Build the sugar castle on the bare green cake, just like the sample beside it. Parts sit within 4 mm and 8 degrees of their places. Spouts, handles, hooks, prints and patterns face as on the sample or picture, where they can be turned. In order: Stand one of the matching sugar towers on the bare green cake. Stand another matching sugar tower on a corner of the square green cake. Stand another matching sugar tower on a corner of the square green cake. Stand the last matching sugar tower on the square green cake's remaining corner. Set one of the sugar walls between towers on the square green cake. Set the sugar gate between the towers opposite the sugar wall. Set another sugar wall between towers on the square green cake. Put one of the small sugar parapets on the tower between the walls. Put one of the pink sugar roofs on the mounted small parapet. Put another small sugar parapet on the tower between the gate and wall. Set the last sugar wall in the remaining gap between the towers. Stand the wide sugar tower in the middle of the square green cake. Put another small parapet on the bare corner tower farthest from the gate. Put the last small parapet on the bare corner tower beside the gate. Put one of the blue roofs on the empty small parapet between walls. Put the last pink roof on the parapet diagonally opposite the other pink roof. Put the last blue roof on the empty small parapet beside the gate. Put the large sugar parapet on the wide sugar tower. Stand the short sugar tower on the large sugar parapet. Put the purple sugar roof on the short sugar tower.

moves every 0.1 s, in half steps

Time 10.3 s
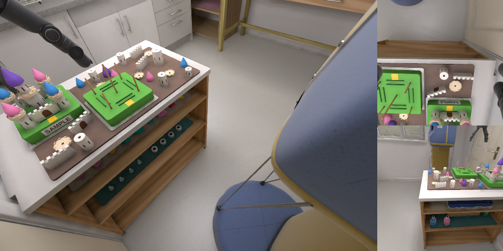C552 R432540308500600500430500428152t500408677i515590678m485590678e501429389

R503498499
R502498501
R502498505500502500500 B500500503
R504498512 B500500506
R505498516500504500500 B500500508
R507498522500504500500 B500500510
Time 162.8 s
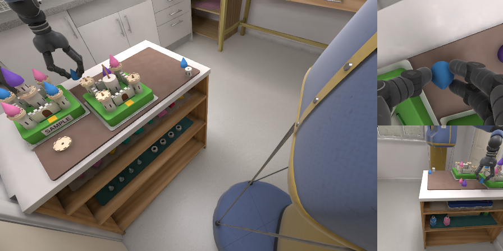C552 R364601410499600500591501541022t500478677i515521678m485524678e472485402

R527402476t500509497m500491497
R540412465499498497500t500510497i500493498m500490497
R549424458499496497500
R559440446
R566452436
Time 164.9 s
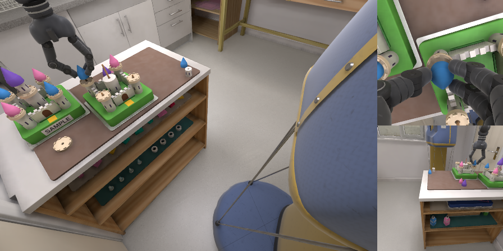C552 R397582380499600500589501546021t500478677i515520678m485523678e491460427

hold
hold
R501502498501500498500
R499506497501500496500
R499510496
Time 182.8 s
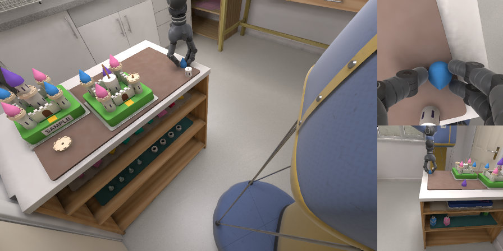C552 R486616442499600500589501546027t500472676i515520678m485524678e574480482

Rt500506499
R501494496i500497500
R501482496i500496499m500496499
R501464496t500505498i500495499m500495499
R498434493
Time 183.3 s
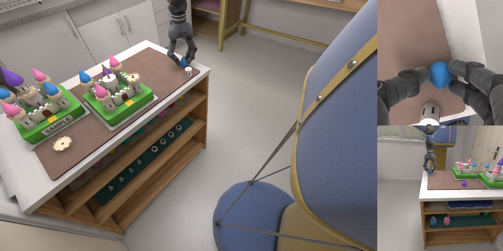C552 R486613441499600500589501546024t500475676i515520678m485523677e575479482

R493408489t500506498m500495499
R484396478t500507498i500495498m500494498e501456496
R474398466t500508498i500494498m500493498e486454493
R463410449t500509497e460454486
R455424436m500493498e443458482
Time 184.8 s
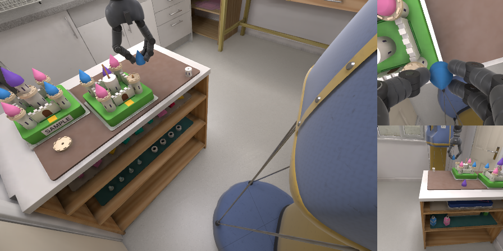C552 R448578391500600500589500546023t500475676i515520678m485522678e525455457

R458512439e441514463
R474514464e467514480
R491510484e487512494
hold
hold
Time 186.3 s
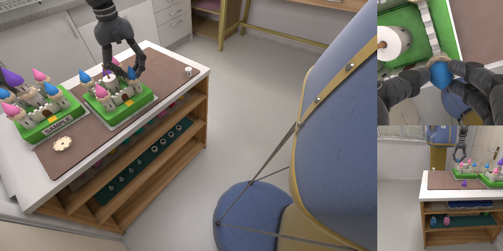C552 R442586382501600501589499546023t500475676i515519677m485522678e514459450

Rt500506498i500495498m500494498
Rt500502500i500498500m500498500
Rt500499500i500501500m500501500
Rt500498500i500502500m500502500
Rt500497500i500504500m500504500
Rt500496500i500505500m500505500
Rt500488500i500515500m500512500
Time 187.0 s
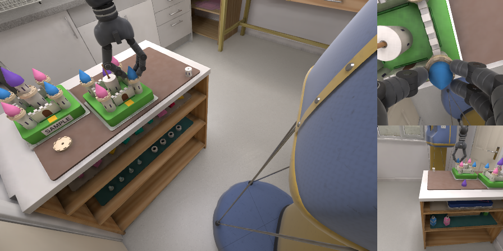C552 R442586382501600501589499546031t500471676i515523678m485526678e514459450

Rt500484500i500520500m500517500
Ri500516500
Rm500508500
hold
hold
R501494498
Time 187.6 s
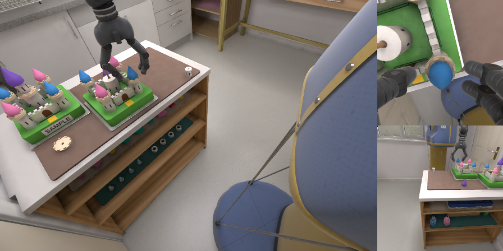C552 R442586382501600501589499546064t500456676i515542678m485543678e514459450

R501482498
R499466496
R490444486
R477430475e487440470
R454438456e463428443
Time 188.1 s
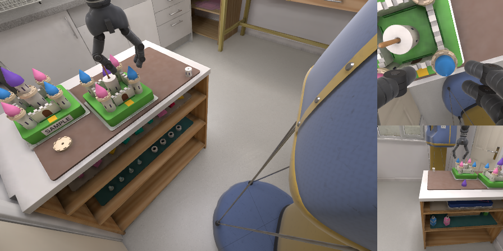C552 R440576380501600501589499546064t500456676i515542678m485543678e513452448

R432454439e444450430
R421476428500498500500e433488430
R419488430e432504432
R420496430e431512430
R421496428499498502500e434514427
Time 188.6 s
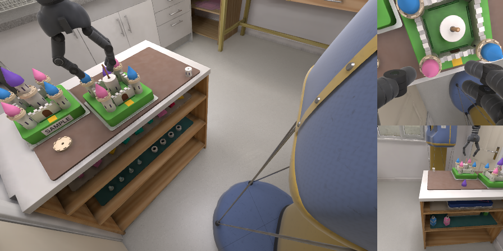C552 R420570363501600501588498547064t500456676i515543678m485543678e497445429

R420498426e436516423
R420502426e438518422
R420508426499498502500
R421516428
R426532432
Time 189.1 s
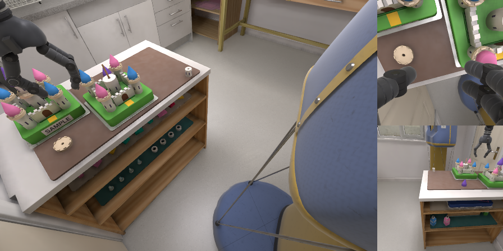C552 R399572344501600500588499548064t500456676i515543678m485543678e481450407

R431546436
R437562444499498504500
R447576452
R460590463
R470598471
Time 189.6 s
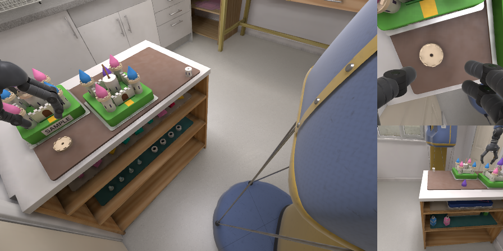C552 R384590330501600500587499549064t500456676i515543678m485543678e469465388

R481600481501498504500
R489594488
R497574497
R501548498
R502522501
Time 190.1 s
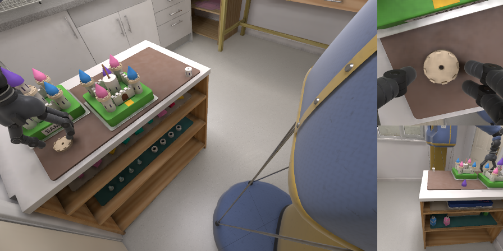C552 R381611327500600500587500550064t500456676i515543678m485543678e465480382

hold
R503498499
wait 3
R503498499
hold
R503498499
R503498499
hold
hold
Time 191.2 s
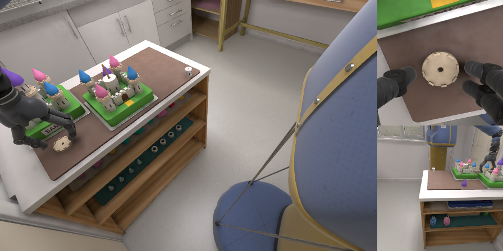C552 R381612327499600500587501550064t500456676i515543678m485543678e465480383

R501504498
R501510498
R501516498
R501518498
R501516498
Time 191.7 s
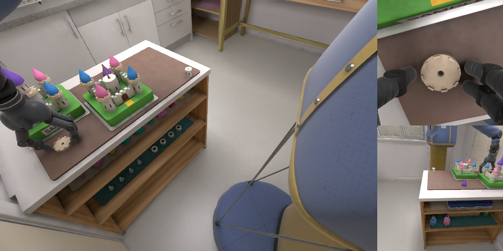C552 R381616327499600500587501550064t500456676i515543678m485543678e465483382

R501510498500500500500
hold
R503500499
hold
hold
Rt500504500i500496500m500496500
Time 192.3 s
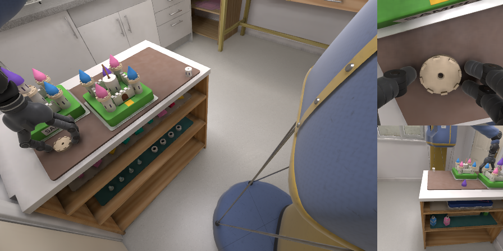C552 R381617327499600500587501550064t500456676i515542678m485543678e465484382

Rt500505500i500495500m500495500
Rm500495500
Rt500505500i500495500m500495500
Rt500505500i500495500m500495500
Rt500505500m500495500
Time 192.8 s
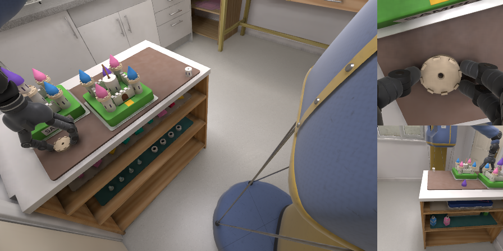C552 R381617327500600500587501550051t500462677i515536678m485537678e465484382

Rt500501500i500500501m500499500
Rt500504499i500497499m500496499
Rt500508498i500494498m500494498
Rt500510497i500492498m500492498
R501494498t500510498i500494499
R501480498t500510498i500493499m500492499
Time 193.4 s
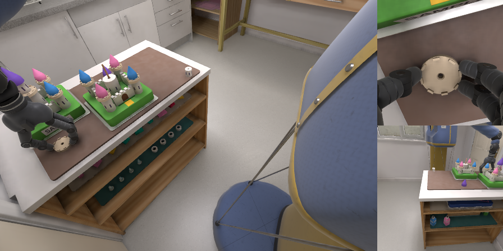C552 R381617327499600500587501550049t500463676i515535678m485536678e465484382

R501462498
R504430501
R507404505
R511390510
R516388516501498498500
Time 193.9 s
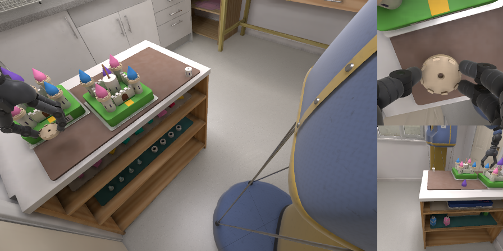C552 R382596329499600500587501550049t500464676i515535678m485536678e467471387

R522392529
R529398538
R539410552
R547422561498498499500
R555438572
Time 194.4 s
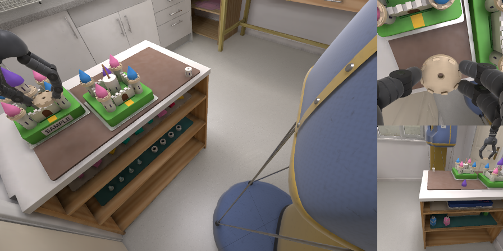C552 R391572342499600499586502551049t500464676i515534678m485536678e476454401

R561452580501498498500
R566470584
R566482584501498498500
R569492587
R569496587501498498500e562490577
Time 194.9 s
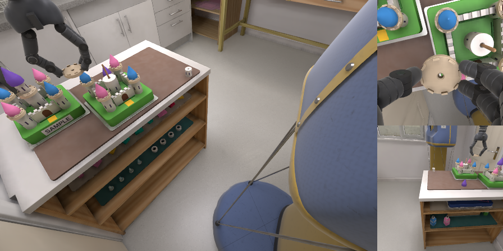C552 R408567365499600500585501552049t500464676i515534678m485536678e492447424

R567502587501498498500e562494572
R562506578e558500565
R546514558
R527516533
R511512510
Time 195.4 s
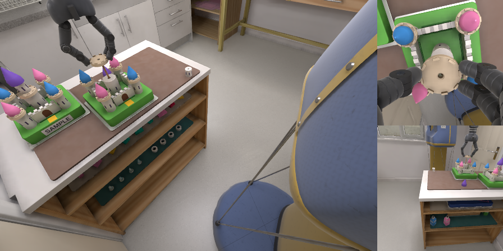C552 R420570381499600500585501553049t500464676i515534678m485536678e505447439

R504504501501500498500
hold
hold
R503502499500502500500
R503508499498504499500
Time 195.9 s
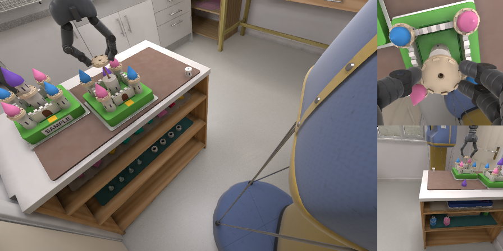C552 R420571381500600499585500552049t500464676i515534678m485536678e506448439

R501512498
R501516498
R501528496
R501540496
R501550498
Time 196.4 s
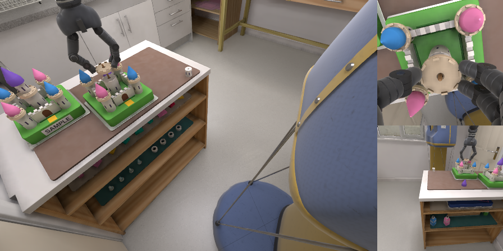C552 R420579381500600499586500552049t500463676i515534678m485536678e504452440

R501548498
R501536496
R501522496
R501508496
hold
